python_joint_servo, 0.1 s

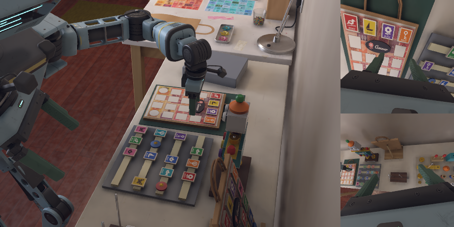R joints -15 141 75 75 118 -72 10, 610 -209 451, 54 36 -76, 50 -87 -5, 110. L joints 106 68 -74 92 86 -96 42, 507 457 70, -1 1 -100, 31 -95 -1, 69. Torso joints 387. Base. Camera 1055 -569 951, -42 66 -62, 85 53 -1
right.servo_j([-0.262, 2.469, 1.303, 1.318, 2.066, -1.264, 0.168])
right.gripper.move(0.110)
left.servo_j([1.856, 1.189, -1.294, 1.611, 1.495, -1.667, 0.727])
left.gripper.move(0.069)
torso.move(0.387)
base.move(0.000, 0.000, 0.000)

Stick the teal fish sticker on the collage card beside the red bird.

right.servo_j([-0.261, 2.470, 1.304, 1.317, 2.066, -1.265, 0.168])
left.servo_j([1.853, 1.103, -1.283, 1.653, 1.484, -1.687, 0.849])
left.gripper.move(0.067)
